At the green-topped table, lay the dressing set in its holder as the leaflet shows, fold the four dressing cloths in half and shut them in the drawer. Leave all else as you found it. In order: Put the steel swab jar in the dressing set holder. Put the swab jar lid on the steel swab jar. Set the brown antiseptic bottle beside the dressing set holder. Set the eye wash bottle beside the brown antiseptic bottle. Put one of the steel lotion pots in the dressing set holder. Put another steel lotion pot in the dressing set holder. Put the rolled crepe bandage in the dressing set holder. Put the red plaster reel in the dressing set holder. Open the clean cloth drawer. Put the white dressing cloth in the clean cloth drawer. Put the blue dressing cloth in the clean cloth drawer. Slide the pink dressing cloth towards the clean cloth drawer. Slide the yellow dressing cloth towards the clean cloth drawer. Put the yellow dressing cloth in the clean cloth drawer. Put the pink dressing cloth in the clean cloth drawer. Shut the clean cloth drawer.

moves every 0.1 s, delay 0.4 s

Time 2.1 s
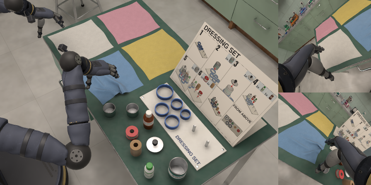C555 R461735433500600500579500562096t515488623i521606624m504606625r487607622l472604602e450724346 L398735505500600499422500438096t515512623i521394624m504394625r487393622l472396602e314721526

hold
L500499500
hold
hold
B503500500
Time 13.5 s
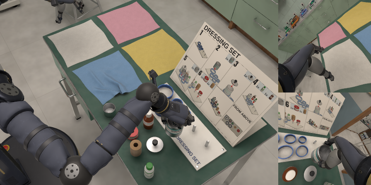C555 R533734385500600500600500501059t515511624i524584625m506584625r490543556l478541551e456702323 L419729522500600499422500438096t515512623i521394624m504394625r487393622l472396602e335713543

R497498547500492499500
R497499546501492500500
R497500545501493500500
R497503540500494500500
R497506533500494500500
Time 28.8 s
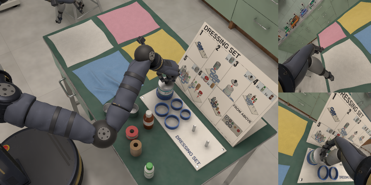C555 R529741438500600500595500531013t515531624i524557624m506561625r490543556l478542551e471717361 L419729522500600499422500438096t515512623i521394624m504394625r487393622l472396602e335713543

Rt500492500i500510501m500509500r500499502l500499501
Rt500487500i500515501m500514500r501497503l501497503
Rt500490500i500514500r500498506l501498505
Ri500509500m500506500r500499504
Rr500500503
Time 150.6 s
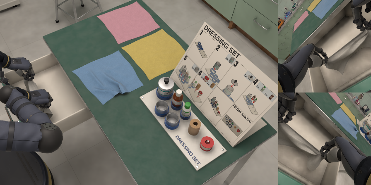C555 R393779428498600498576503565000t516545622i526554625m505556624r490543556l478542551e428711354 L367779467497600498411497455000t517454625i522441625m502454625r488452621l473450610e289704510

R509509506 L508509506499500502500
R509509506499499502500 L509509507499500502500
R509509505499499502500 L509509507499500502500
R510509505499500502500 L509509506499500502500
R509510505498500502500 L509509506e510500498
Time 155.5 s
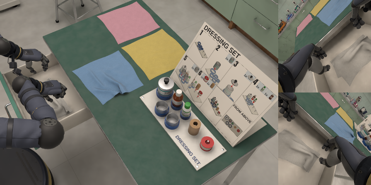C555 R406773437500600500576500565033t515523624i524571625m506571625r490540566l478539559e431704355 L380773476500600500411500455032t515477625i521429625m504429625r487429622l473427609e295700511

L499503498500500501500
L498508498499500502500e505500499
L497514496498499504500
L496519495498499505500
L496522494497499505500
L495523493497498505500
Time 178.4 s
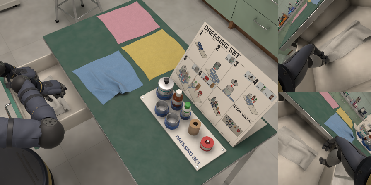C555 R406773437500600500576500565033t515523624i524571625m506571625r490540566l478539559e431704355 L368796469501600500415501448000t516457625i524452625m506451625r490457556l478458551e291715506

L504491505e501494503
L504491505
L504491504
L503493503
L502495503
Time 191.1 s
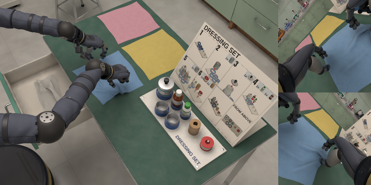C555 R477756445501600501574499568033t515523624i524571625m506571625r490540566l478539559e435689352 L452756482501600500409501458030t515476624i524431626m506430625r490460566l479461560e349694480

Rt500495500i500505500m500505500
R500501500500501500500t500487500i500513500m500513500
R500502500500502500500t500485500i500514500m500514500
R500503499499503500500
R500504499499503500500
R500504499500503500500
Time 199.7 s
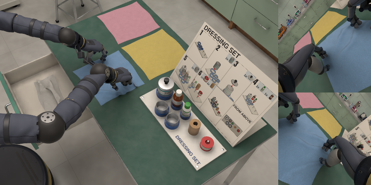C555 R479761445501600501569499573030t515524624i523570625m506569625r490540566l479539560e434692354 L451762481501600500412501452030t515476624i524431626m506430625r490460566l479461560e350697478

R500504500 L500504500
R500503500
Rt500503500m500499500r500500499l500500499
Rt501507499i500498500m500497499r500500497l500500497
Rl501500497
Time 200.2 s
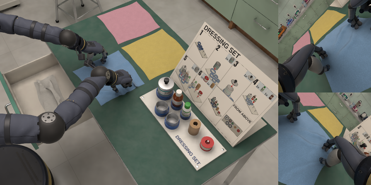C555 R479765445501600501569499573031t515524624i523570625m506569625r490540566l479539560e434694355 L451765481501600500412501452030t515476624i524431626m506431625r490460566l479461560e350698477

Ri500498500m500497499r500500497 Li500500499
Rt501508499i500497500m500497500r500500497l501501498 Lt500497500i500505499m500504500
Rt502518495i499493498m500493498r500500497l500500498 Li500505500m500505500
Rt503528491i499488497m500489496r500500497l500500498 Lt500497500
Rt503526490i498487496m500488495r500500497l500500498 Lt500496500i500504500m500505500
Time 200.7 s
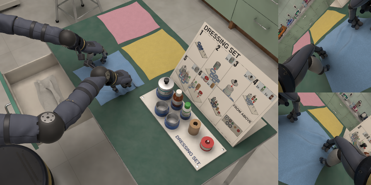C555 R479765445501600501569499573027t515525624i523568625m506566624r490540564l479539557e433694355 L451765481502600501412502452030t515475624i524431626m506430625r490460566l479461560e350698476

Rl500501498 Li500505500m500505500
Rt501511496i499491498m499492498r500501497l500501498 Lt500495500i500505500m500505500
Ri499491497l500501498 Lt500494500i500505500m500505500
Rt501512495i499489497m499493498l500501498 Li500506500m500505500
Rt501514494i499488496m500492497r499501499 Lt501498500i500506500m500505500
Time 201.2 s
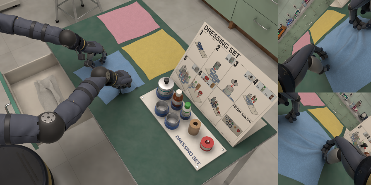C555 R479765445501600501569499573000t517547618i522559623m506557621r490540560l479540554e433695355 L451765481501600500412501452024t515475624i524436625m506436625r490460566l479461560e350698476

Rl500501499 Li500506500m500505500
Rt501514493i498487495m500492497r500501499 Li500506500m500505500
Rt501515493m499492497r500501499 Li499506499m500505500
Ri498487495 Li499507499m500505500
Rm499492496r500501499 Lm500506500
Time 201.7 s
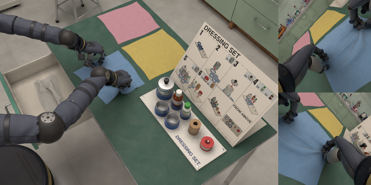C555 R479765445501600501569498573000t517548619i523558624m506553622r490541557l478541551e433694355 L451765481501600500412501452014t515474625i524444626m506444625r490460566l479461560e350698476

Rt502515492i498486495m500493496 Lt501489498i499503499m499503498
Rt502512494m500495498 Lt502476493i497508497m499508495r500500498l500499498
Lt504465487i496511495m498512492r500500497l500500497
Rt499490506i501500501m501504505r500497510l501497509 Lt503469487i497510495m499511493l501500497
Rt499490506 Li496511494r500500497l501500497
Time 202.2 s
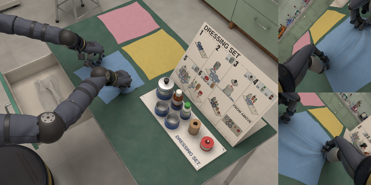C555 R479765445501600501569499573000t517553618i523555623m505548620r490543556l478542551e433694355 L451765481501600500412501452007t515474625i523454624m507452626r490460566l479461560e350698476

Ri501499501m502502504 Lm499508495r500500497
Rt499494504i500497501m501499502 Lt504474488m499509495l500500498
R501501501t498496503i500496500 L501501501r500500497l500500498
Ri499494500m500499501 Ll500500498
Rt498498502i499493499 Lm499510495r500499497l500499498
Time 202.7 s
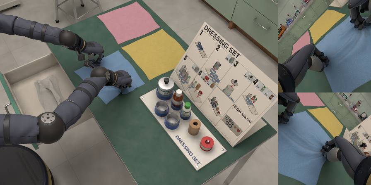C555 R479765444501600501569499573000t516550621i524556625m505548623r490540564l479539559e433694355 L451765481501600500412501452000t515461622i523456624m505457622r490460562l479461556e350698476

Ri499492498 Lt503474488l500499498
Rt499507496i497491496m500495497r500501499l500500499
Rt501521491i494484494m499490494r500500497l500500497 Lm499509494r499499498l500499499
Rt502529484i492480491m498486491l501500497 Ll500499499
Rr500500497
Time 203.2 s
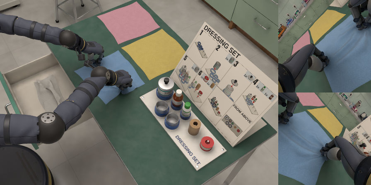C555 R480765444501600501569499573000t517548624i525554627m506546625r490540566l479539560e434694355 L451765481501600500412501452000t515461623i523455624m505458622r490460558l479460553e350698476

Rt503528485r500500497l501501497 Lt503474488r500498499l500499499
Rm499492495
Rt503524487i493485493r500500497
Rr500500497l500500498
Rl500500498
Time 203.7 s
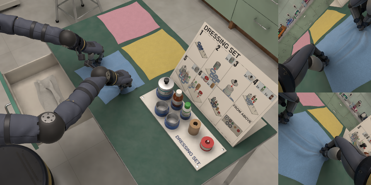C555 R480765445501600501569499573000t516554622i526549625m505540621r490540562l479539557e434694355 L451765481501600500412501452000t515460623i523455624m505459623r490459556l478459551e350698476

Ri495483492m499494496r500501498l500500498
Rl500501498
Rr499501499
Ri495483492r499501499
Rl500501499
Rr500501499
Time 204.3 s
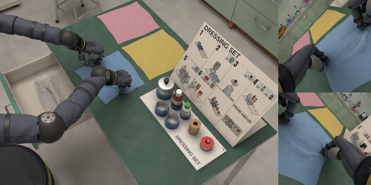C555 R479765445501600501568499573000t515554622i523550626m505539621r491541558l479540552e433694355 L451765481501600500412501452000t515460623i523455624m505459623r490457556l478458551e350698476

Rr500501499
Rr500502499
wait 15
R500500500 L500500500
R500498500 L500498500
R500495500 L501495500
R500492501 L500492500
R499491501 L500492500t503474488
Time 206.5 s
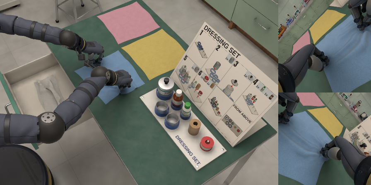C555 R480765445501600501569499573000t515554622i525549625m505539621r490543556l478542551e434694355 L451765481501600500412501452000t515460623i523455624m505459623r490457556l478458551e350698476

R499492500 L500492500
R500494500 L500494500
R500496501 L500496501t503475488i496509495m499505495
L500498500t503477489i496509495m499504495
Lm499503496r500499499
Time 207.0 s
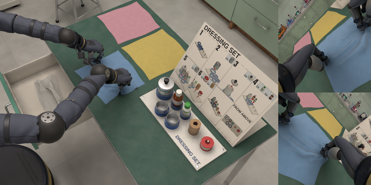C555 R479762445501600501569499573000t515554622i525549625m505539621r490543556l478542551e434693354 L451762481501600500412501452000t515460623i524454624m505459623r490457556l478458551e350697477

Rt500491503i499501500m501511505r500500501l500500501 Lt501487494i499507497m499500499r500499498l500499498
Rt500488503i500501501m501512504r500498504l501499504 Lt499496498i501503499m499497502
Rr500497506l501498506 Lt498503500i501500500m499494503l500499499
Rt499489502i500499500m500510504r500498507l501498506 Lt498504500r500501502l501501502
Rt499490502i500499500r500499505l500499504 Lr500501504l501502504
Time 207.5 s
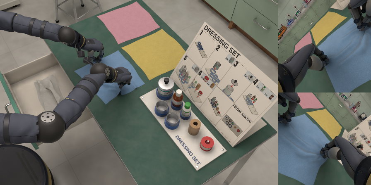C555 R479760445501600501569499573000t515554622i525549625m505539621r490543556l478542551e434692354 L451761481501600500412501452000t517458622i522451625m506457622r490457555l478458550e350696478

Rt499491502m499509505r500500503 Lr500502505l501502504
Rt498492502i501500500 Lt500494498i499503499m500502499r500501504l501501504
Rt498492502 Lt502482493i498508496m499508495l501501502
Rt498493501m499509505r500500499 Lt500505502i501498501m500498501r500501505l500501505
Rl500500499 Lt500504502r500502506l500501505
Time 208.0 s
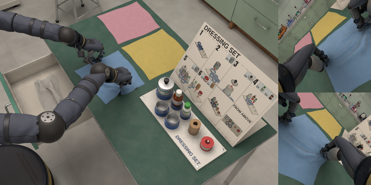C555 R479760445501600501569499573000t516552621i526551626m505542619r490540564l479539558e434692354 L451761481501600500412501452000t515462622i524450625m505451625r490457557l478459552e350696478

Rm498509505 Lt500503502
R499499499t497492502i501502501m498510506r500500499 L499499500t500506501i500489501m501488501r500500502
R497497498499502501500t497478505i504516503m499523508r500500501l501500500 L496497499500500501500t500514501i500482501m500485500r500500501
R495494496499504501500t497464505i504533503m497541509r500500502l501500501 L493494497t500522501i501476500m501474500
R492490493498506501500t496452503i502542500m496546505l500500502 L488490494499500502500t500525500i500474499m501475500
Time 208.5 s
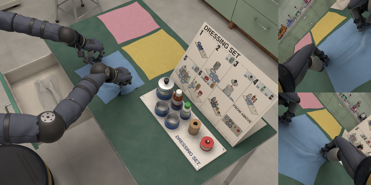C555 R479760445501600501569499573000t516551620i526550626m505541619r490540564l478539558e434692354 L451761481501600500412501452000t515462623i525449626m505450625r490460564l479461558e350696478

R488489490498508502500t499463499i498530499m500532499r500500502l500500502 L483488491498500503500t500527500i499478500m501474500
R484490487499507502500m502518497 L479489489i499481499m500481500
R482494485499505501500t501491499i496505499m503508499 L477492488499500501500
R480498483499503501500t501498500i497504499m502503499 L475497486e487494517
R478501483m502500500 L474501484
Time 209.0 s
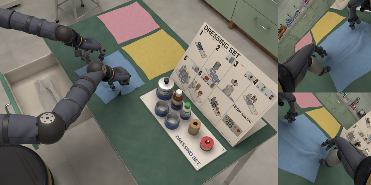C555 R477757443499600499574501568057t512513625i530585628m501583627r490540565l479539559e435690352 L447758479499600500412499452050t515486625i525421626m506421626r490460566l479461559e348695481

R477503482t501500500i499500499 L473503484500500501500
R477503481t501500500i499499499 L473504484
R478503482i499498499 L474503485
R480502484 L477503486
R486502489t501501501i499499500m501500500 L483502490
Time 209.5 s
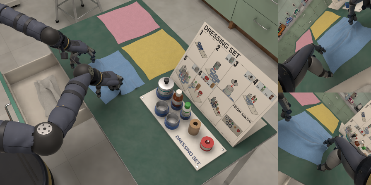C555 R466756434497600498578503563083t513498624i526597627m505595625r490540566l479539560e435688342 L434755471498600499412497452080t515501625i524406626m506406626r490460566l479461559e340692491

R492501493 L490501494e497498503
R496501497 L496500497
L499500499
hold
hold
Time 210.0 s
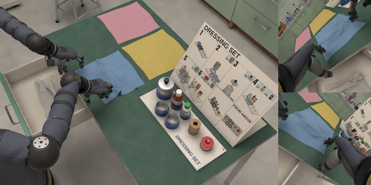C555 R456757426497600498578503563081t515499624i524595626m506595625r490540566l479539560e434688332 L422757464497600499412497452080t515501625i524406626m506406626r490460566l479461559e334694496

Li499499500
Lt500501500i498497500m499508499
Lt500505500i495493500m499532487
Lt500509499i493491499m499545469
Lt501509498i494492498m500540455
Li496496498m501520462
hold
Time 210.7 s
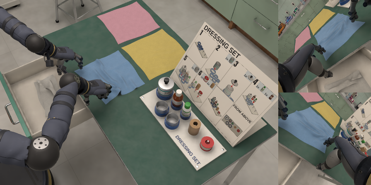C555 R456757425497600498578504563080t515499625i524594626m506595625r490540566l479539560e434688332 L422757464497600498412497452081t515501625i523405626m506407626r490460566l479461559e334693496

Lm501501492
Lt500501500
hold
hold
hold
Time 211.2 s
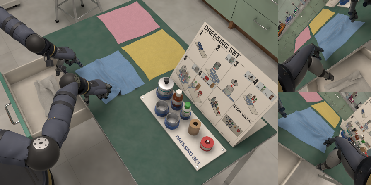C555 R456757425497600498578504563080t515499625i524594626m506595625r490540566l479539560e434688332 L422757464497600498412497452069t515511623i516398625m506456577r490460566l479461559e334693496

Rt500498500i498502500m499491499
Rt500494500i496506500m498472489
Rt500491499i493509499m499454468
Rt500491498i493509498m501460453
Rm502478462
Ri498502499
Rm500499494
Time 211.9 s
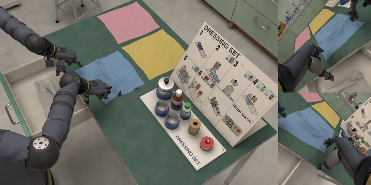C555 R456757425497600498578504563078t515497625i522597626m505584623r490540566l479539560e434688332 L422757464497600498412497452070t515512623i516399625m506457574r490460566l479461559e334693496

hold
Rm500500498
Rm500500499
hold
hold
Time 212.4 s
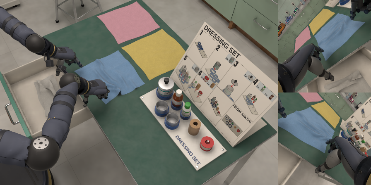C555 R456757425497600498578504563071t515488623i515604624m506544576r490540566l479539560e434688332 L422757464497600498412497452070t515512623i515399625m506457574r490460566l479461559e334693496

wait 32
R499503499 L500503500
R499506499 L500506500
R499510499 L500510500
R499512499 L500511500
R499511499 L500511500
R499509499 L500509500
R500507499 L499507500
R500506500 L500506501
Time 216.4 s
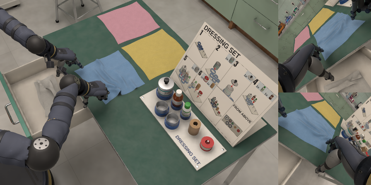C555 R455760425497600498578504563071t515488623i515604624m506544574r490540566l479539560e434689332 L422759464497600498412496452070t515512623i515398625m506457574r490460566l479461559e334694496

R500505500 L500505501
R500504500 L500503500
L500502499
Ri500502499 Li500495498
L500501500
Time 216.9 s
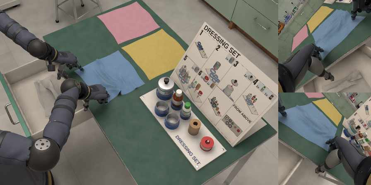C555 R455764424497600498578504563071t515488623i515604624m506544574r490540566l479539560e434692332 L422764464497600498412497452070t515512623i515398625m506457574r490460566l479461559e334697495

Ri500503499 Li500494498
hold
Li500494498
Ri500503499
R499501500 L500500500
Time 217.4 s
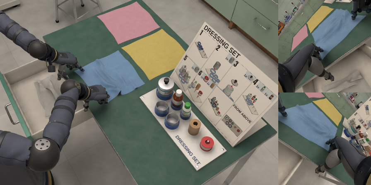C555 R455765424497600498578503563071t515488623i515603624m506544574r490540566l479539560e434692332 L422765464497600499412497452071t515512623i515397625m506457574r490460566l479461559e334698495

R498501499 L499500499i500502501
R496500498 L497500498
R495500496i501501500 L496500498i500503501
R493500496 L496500498
R493500496i500498501 L495500497
